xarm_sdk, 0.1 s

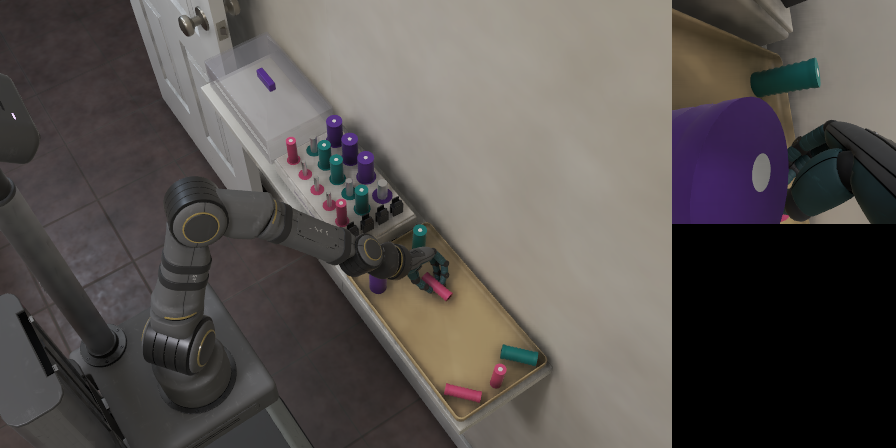R 527 -115 23, 18 -47 -86, 97 24 7, 15, tips 13 25 105, 17 53 105, 3 53 106. Base. Camera 12 -651 1347, 28 48 -83, 83 -56 -4
arm.set_servo_cartesian([526.9, -115.3, 23.3, 175.6, 29.8, 101.9])
arm.set_gripper_position(158)
arm.move_thumb(13.1, 25.5, 104.6)
arm.move_index(17.4, 53.4, 105.0)
arm.move_middle(3.2, 52.7, 105.7)
base.move(0.0, 0.0, 0.0)

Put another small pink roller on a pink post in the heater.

arm.set_servo_cartesian([526.4, -112.6, 50.0, 175.4, 28.8, 101.3])
arm.set_gripper_position(0)
arm.move_thumb(14.5, 39.9, 100.4)
arm.move_index(17.0, 44.4, 102.3)
arm.move_middle(3.8, 47.5, 103.3)
base.move(0.1, 0.1, 0.0)
